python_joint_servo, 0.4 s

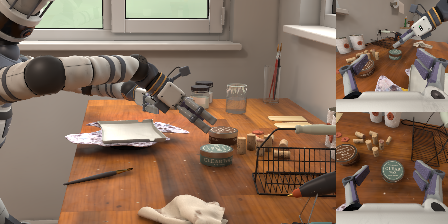R joints 144 50 71 101 59 57 57, 636 -253 107, 79 -3 -62, 5 -99 11, 107. L joints 101 33 104 99 41 8 33, 572 -67 118, 52 -85 -2, -86 -52 0, 112. Torso joints 311. Camera 410 -1655 452, 9 97 -22, 100 -9 1
right.servo_j([2.511, 0.872, 1.231, 1.755, 1.029, 0.995, 0.998])
right.gripper.move(0.107)
left.servo_j([1.765, 0.578, 1.808, 1.722, 0.717, 0.132, 0.581])
left.gripper.move(0.112)
torso.move(0.311)

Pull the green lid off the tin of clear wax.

right.servo_j([2.510, 0.872, 1.227, 1.754, 1.017, 1.011, 1.021])
right.gripper.move(0.108)
